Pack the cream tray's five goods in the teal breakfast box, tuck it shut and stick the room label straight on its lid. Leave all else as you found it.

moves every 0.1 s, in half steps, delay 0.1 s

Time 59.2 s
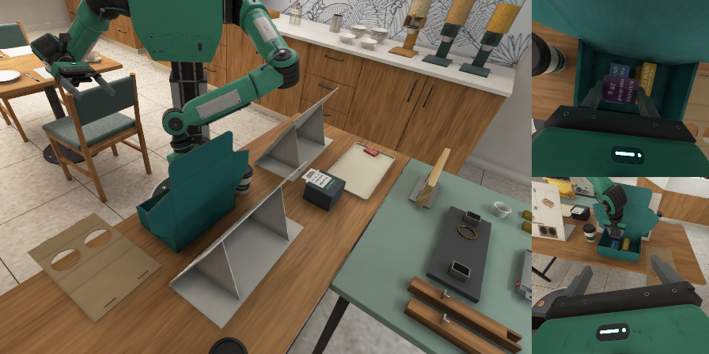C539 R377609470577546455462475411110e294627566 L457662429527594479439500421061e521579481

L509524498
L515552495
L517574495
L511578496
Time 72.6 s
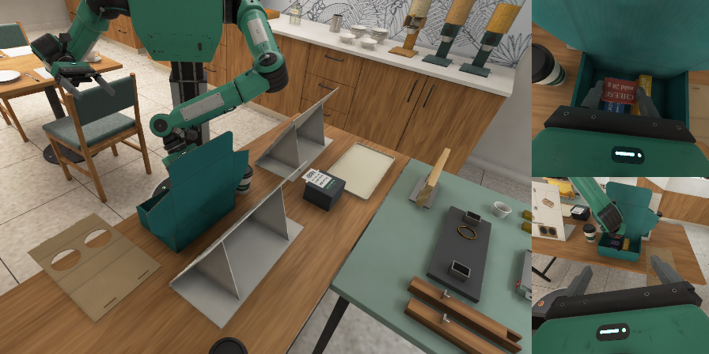C539 R377609470577546455462475411110e294627567 L459662428551577460439500421061e511582479

L509518496e494502499
L516540491
L516556493
L509562498
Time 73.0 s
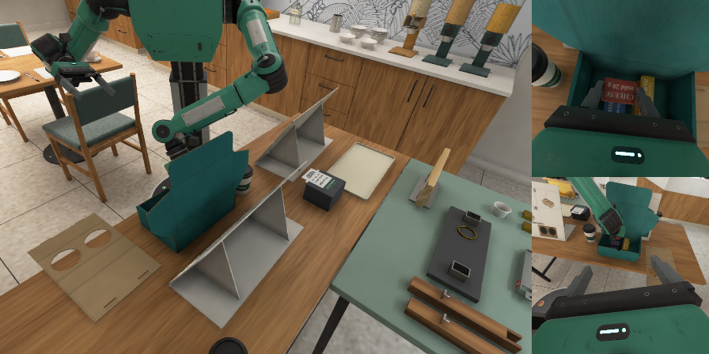C539 R376610470577546455462475411110e294627567 L461668427551577461439500421061e511583479

L504552501
L502536500
L502520502
L502508502500500500514
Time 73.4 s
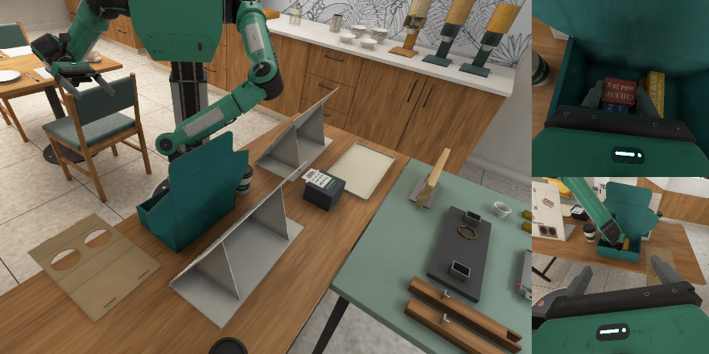C539 R376609470577546455462475411110e294627566 L461678426551577461439500421061e508590481

L502500502
hold
hold
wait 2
L497470505
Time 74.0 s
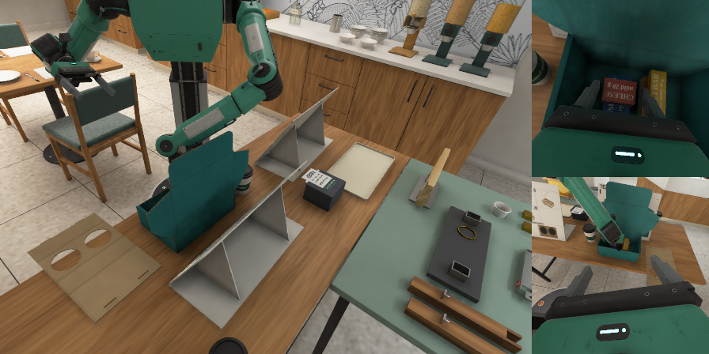C539 R377610470577546455462475411110e294627566 L461679426551577461439500421075e508591481

L492438509
L489406512500506502500
L489386514502514502487e535430489
L492372517505530503500e549412492
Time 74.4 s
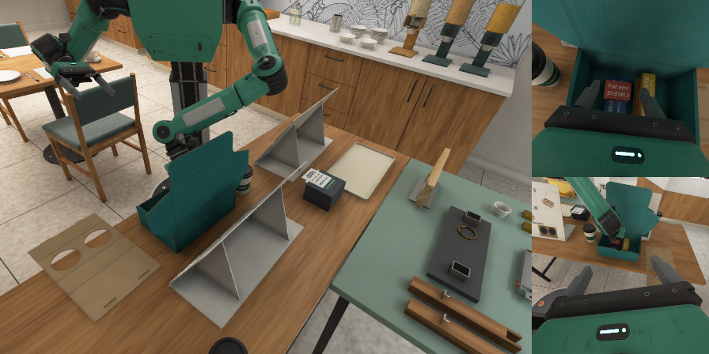C539 R376610470577546455462475411110e294627567 L459665428549577459436499423075e511585480

L498372520505544503485
L503374523504554503500
L507376524502560500491
L509378526498564500500e586406536
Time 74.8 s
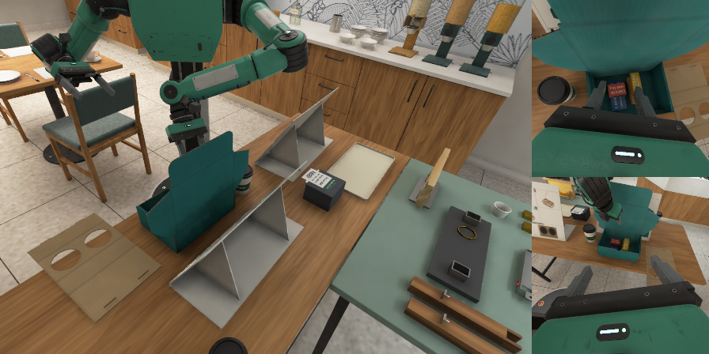C539 R377610470577545455462475411110e294627567 L459638432532579448415500448043e525566481

L510380529494564499497e590410549
L510378531490564500500e589416562
L510376533488562500500e593424574
L511372533484558501500e589434584
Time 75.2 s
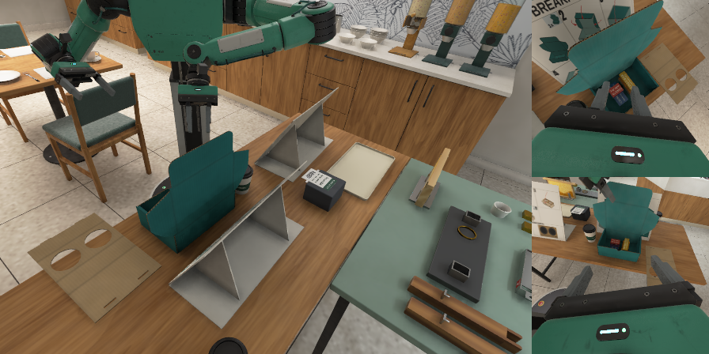C539 R377610470577545455462475411110e294627567 L460613438505576435400499492040e543547491

L514378531479552502500e584448589
L513398525479540502500e568464577
L510426519483526503500e545480558
L506460509491512502500
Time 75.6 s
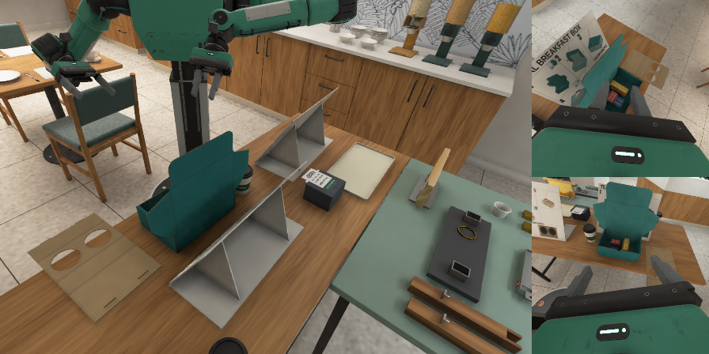C539 R377609470577546455462475411110e294627567 L463590444481566428403500526040e560535508

L502486502498504502500
hold
hold
hold
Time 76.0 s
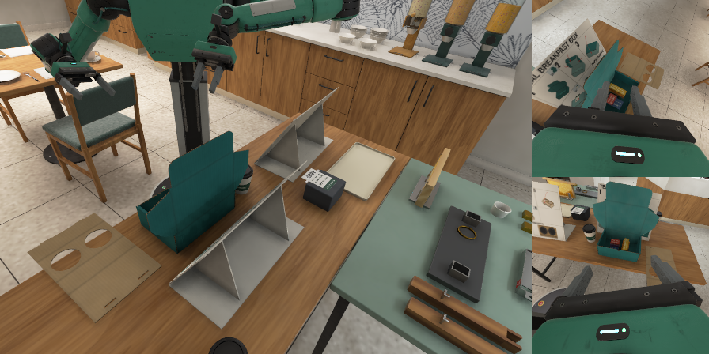C539 R377610470577546455462475411110e293627566 L463587444477564427404499529040e563534512

hold
hold
hold
L499500504
hold
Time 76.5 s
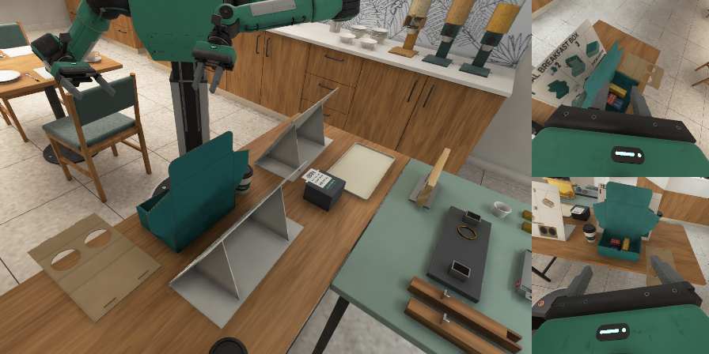C539 R377609470577546455462475411110e293627566 L463587444478564427404499529040e563534512

hold
L502498502
B501498502
B502491507
B503481516
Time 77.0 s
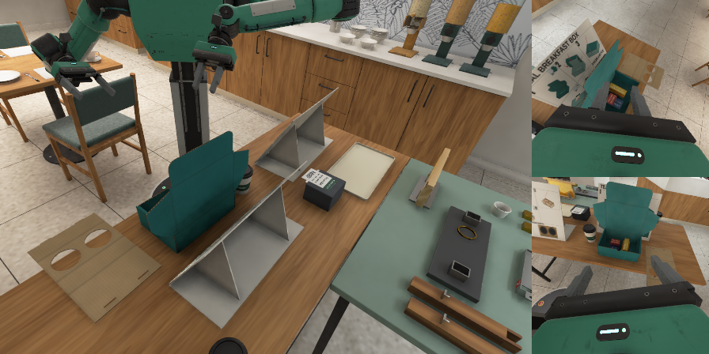C539 R377609470577546455463475411110e293627566 L464587444478564427404499528040e563534512

B504470525
B506461533
B509453540
B511446547
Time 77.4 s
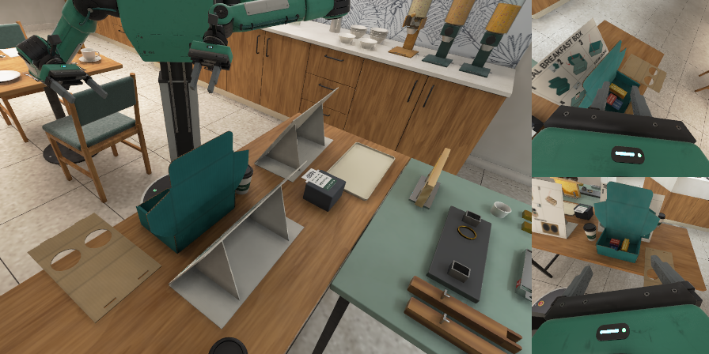C539 R373609462580546461470475408110e284627554 L461587444484564425402499521040e556534518

B512440552
B512436555
B513432558
B513431559
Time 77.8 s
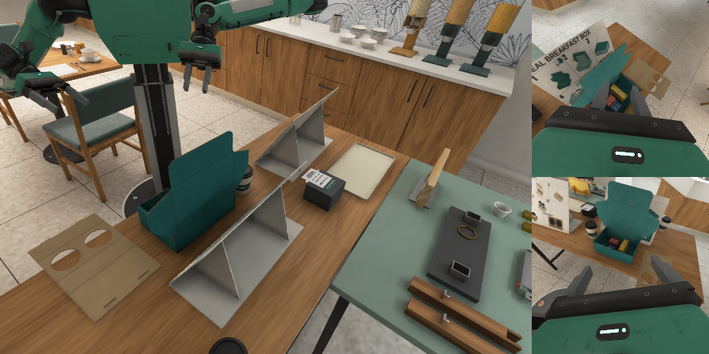C539 R367609447585546474484475404110e266627525 L458587442495564424400499505040e540535530

B514431559
B513434557
B513437554
B511442550
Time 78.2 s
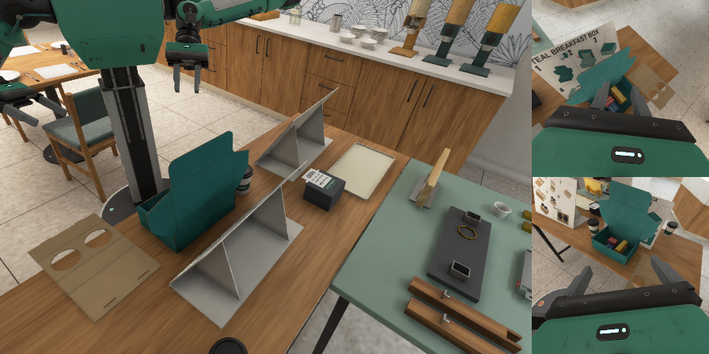C539 R363610428588546489501475403110e250627488 L453587439509564424401500488040e520535540

B510448545
B508457538
B506465530
B504475522
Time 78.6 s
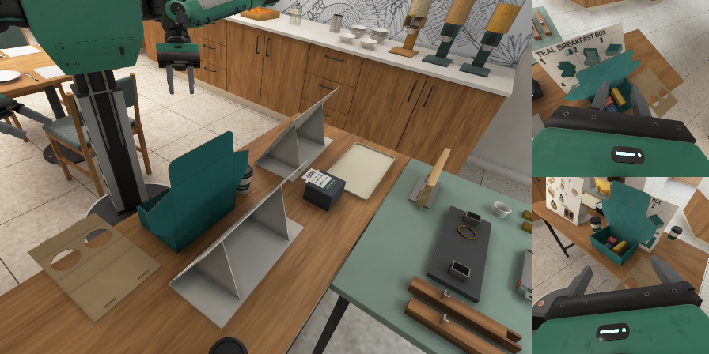C539 R363610415589545500513475404110e243627458 L450587437518564426403500476040e503535546

B502484513
hold
hold
hold
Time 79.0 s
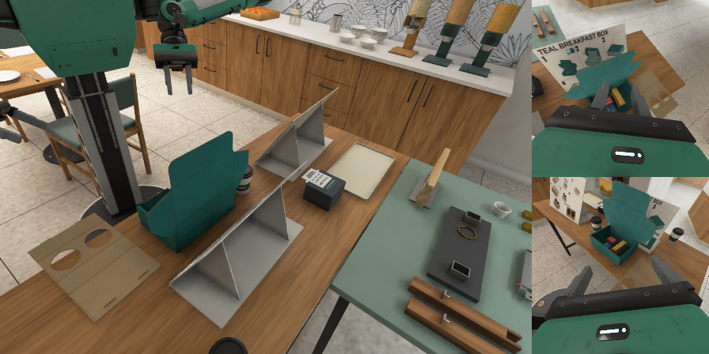C539 R363610412589546503516475405110e241627448 L450587436520564426404500473040e497535548

hold
hold
hold
hold
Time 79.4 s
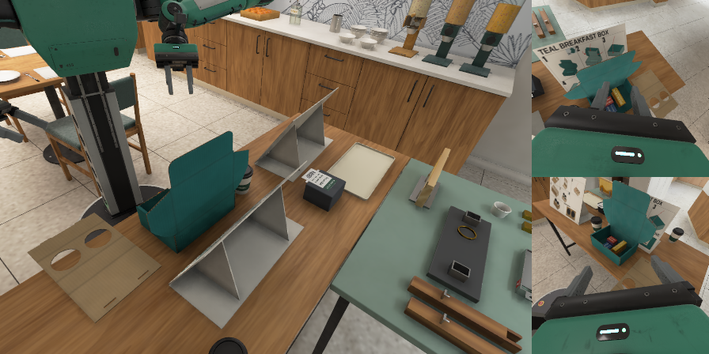C539 R363610412589546503516475405110e241627449 L450587437520564426404499473040e498534547

hold
hold
R500502503 L500502503
R499508501e503510497 L499508501e500510500
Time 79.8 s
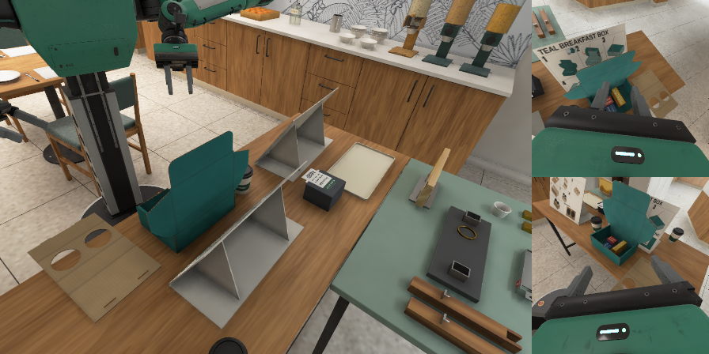C539 R363609412589546503516475405110e241627449 L450587437520564426404499473040e498534547

R499516501e501520496 L499516501e500520500
R499526501e501530496 L499526501e500528500
R500534503e501536496 L500534503e500536500
R500542503e501542499 L500542503e500544500
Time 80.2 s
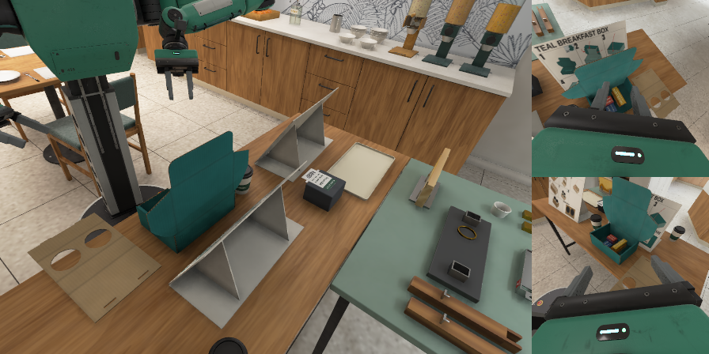C539 R363614412589546503516475405110e241631449 L450592437520564426404499473040e498538547

R499548501e500544503 L500548503e501550499
R499550501e500544506 L499550501e500550497
R500546503e500544503 L497546503e500546497
R500542503e501542499 L497542503e501544499
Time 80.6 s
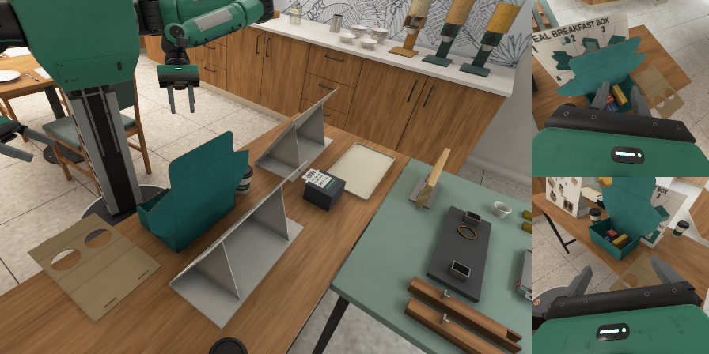C539 R363625412589546503516475405110e241640450 L450602437520564426404499473040e498548547

R497538503e501540496 L500538503e500540500
R497538503e501542496 L500538503e500542500
R499540501e503544497 L500540503e500544500
R500540503e503542497 L499540501e500542500
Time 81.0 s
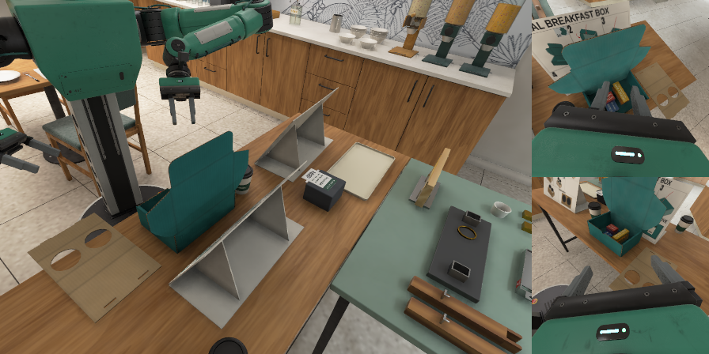C539 R363634412589546503516475405110e241649450 L450611437520564426404499473040e498557547

R500542503e501542499 L499542501e500542497
R499540501e500542497 L499540501e499542499
R499542501e501544499 L500542503e500544500
R499540501e501542496 L500540503e500544500
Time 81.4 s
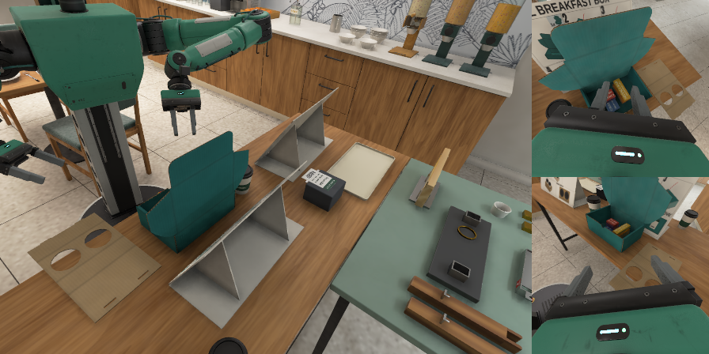C539 R363643412589546503516475405110e241658450 L450620437520564426404499473040e498566547

R500538503e501542496 L497538503e500542500
R499540501e501542496 L499540501e500542497
R499540501e501542496 L499540501e500542500
R499542501e501544499 L500542503e500544500
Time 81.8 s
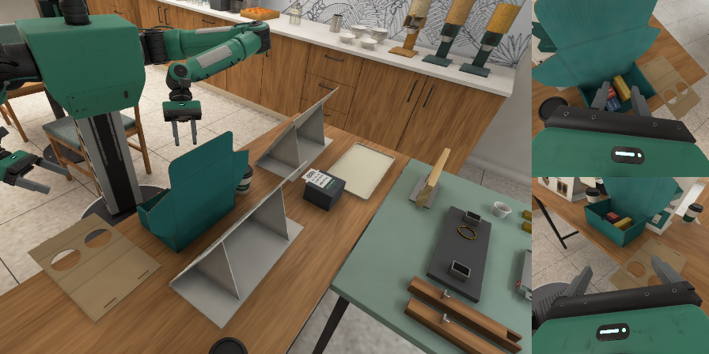C539 R363652412589546503516475405110e241667450 L450629437520564426404499473040e498575547

R500542503e501544499 L500542503e500544500
R500542503e501544499 L500542503e500544500
R499540501e501542496 L499540501e500542500
R499542501e501544499 L499542501e500544497
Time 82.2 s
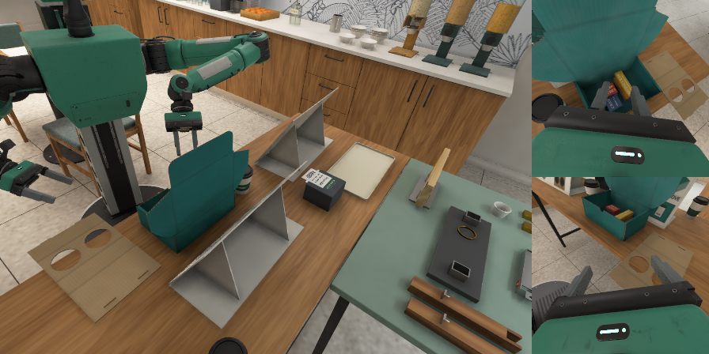C539 R363661412589546503516475405110e241676450 L450638437520564426404499473040e498584547

R499540501e501542496 L499540501e500544500
R500540503e500542497 L499540501e500544500
R500538503e501542496 L500538503e500542500
R499540501e501544499 L500540503e500542500
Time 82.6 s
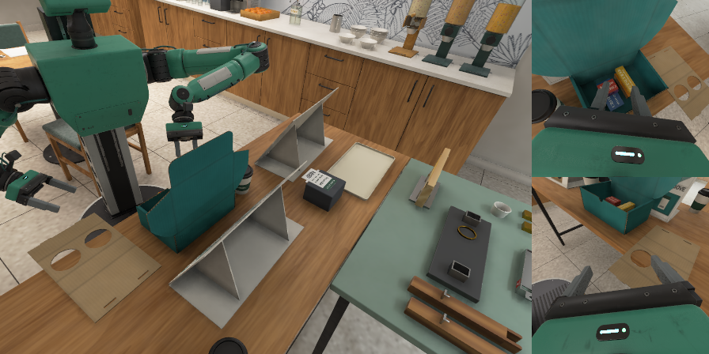C539 R363670412589546503516475405110e241685450 L450647437520564426404499473040e498593547

R499540501e503544497 L499540501e500542500
R499536501e501542493 L499536501e500540500
R499528501e501538487 L499528501e499534501
R499518501e501526490 L500518503e499522501
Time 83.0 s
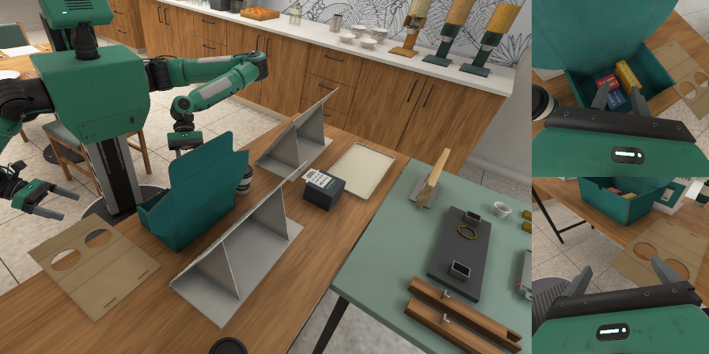C539 R363678412589546503516475405110e241694450 L450655437520564426404499473040e498602547

R500508503e501512496 L499508501e500512500
hold
hold
L500500503
hold
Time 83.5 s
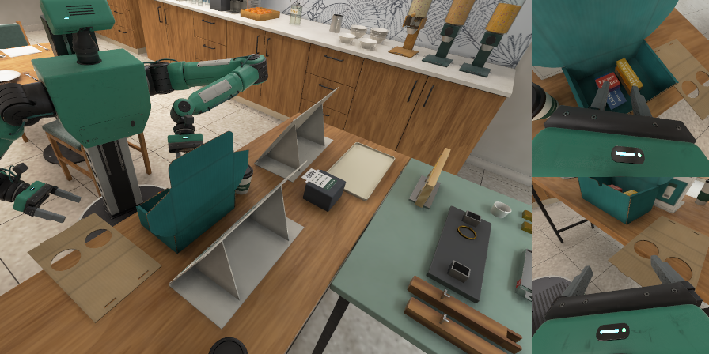C539 R363680412589546503516475405110e241697449 L450657437520564426404499473040e498605547

hold
R515480493499488501500 L513492510504500504500
R534458485496474501489 L530484518506502508500
R548442480496466501500e525434351 L544480523509502511500
R552436478499464501500e523408344 L550480529511504511500
